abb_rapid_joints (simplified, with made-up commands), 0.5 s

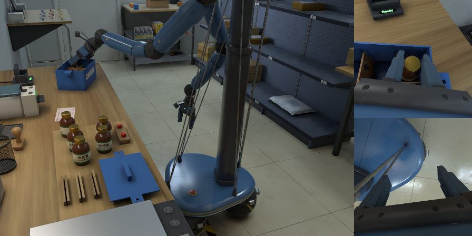R joints 0 -32 72 3 -34 137, 120 -208 527, 10 3 -99, 64 -77 4, 94. L joints -30 36 64 -19 -53 -156, 736 -100 951, 76 -15 -63, -19 -98 0, 36. Torso joints 680. Base. Camera 219 1578 1465, -2 -89 -45, -100 1 2
T_ROB_R: MoveAbsJ [0.3,-31.6,71.5,3.5,-34.1,137.0], v10, fine, tool0;
T_ROB_R: g_MoveTo 94.0;
T_ROB_L: MoveAbsJ [-30.2,36.2,63.9,-18.8,-52.6,-155.9], v10, fine, tool0;
T_ROB_L: g_MoveTo 35.5;
Set_torso [680.5];
Set_base [0.0,0.0,0.0];

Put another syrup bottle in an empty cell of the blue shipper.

T_ROB_R: MoveAbsJ [0.2,-31.6,71.5,3.5,-34.1,137.1], v10, fine, tool0;
T_ROB_L: MoveAbsJ [-30.0,36.5,70.6,-17.4,-59.3,-158.5], v100, fine, tool0;
Set_base [0.1,0.0,0.0];
